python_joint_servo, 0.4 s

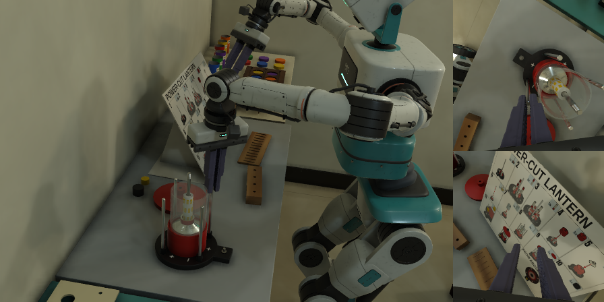R joints 113 70 -94 121 -83 69 16, 471 -221 241, 43 32 -85, 60 -80 0, 30. L joints 122 55 -121 93 -71 82 152, 489 329 169, 3 -6 -100, 87 50 0, 7. Torso joints 289. Base. Camera 475 1348 819, -1 -88 -48, -100 -3 7
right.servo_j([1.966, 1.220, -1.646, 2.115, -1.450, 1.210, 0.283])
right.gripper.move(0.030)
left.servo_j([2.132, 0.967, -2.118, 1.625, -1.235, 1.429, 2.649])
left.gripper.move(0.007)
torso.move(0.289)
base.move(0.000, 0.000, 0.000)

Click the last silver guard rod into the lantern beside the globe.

left.servo_j([2.130, 0.968, -2.118, 1.627, -1.236, 1.427, 2.650])
left.gripper.move(0.022)
